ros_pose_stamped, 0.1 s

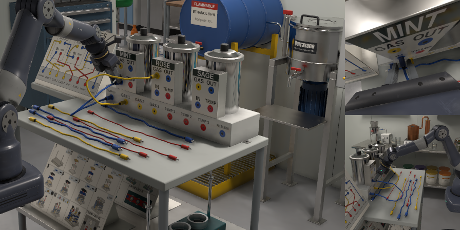R 689 180 134, 55 0 -84, -1 -100 0, 25. Base. Camera -716 -1407 703, 70 64 -32, 68 -73 2
pose: {position: {x: 0.6887, y: 0.1804, z: 0.1341}, orientation: {x: 0.958, y: -0.002, z: 0.286, w: 0.001}}
gripper: {position: 0.0251}
base: {forward: 0.0000, left: 0.0000, turn_left: 0.000}

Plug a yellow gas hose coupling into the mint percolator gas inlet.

pose: {position: {x: 0.6711, y: 0.1864, z: 0.1481}, orientation: {x: 0.958, y: 0.023, z: 0.285, w: -0.006}}
base: {forward: 0.0001, left: 0.0000, turn_left: 0.000}
